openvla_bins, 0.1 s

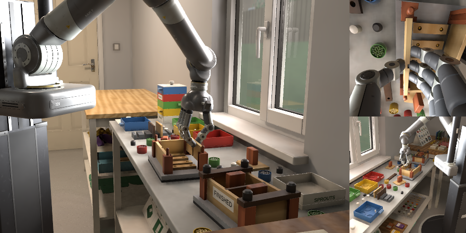R 70 80 1257, -8 98 16, -96 -3 -26, 4, tips 0 -16 176, 30 12 179, 0 11 178, -30 12 178. Base. Camera 1176, 0 -98 -18

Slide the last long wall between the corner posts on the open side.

128 132 129 128 128 128 0 128 128 128 128 128 128 128 128 128 128 128 128 128 128 128
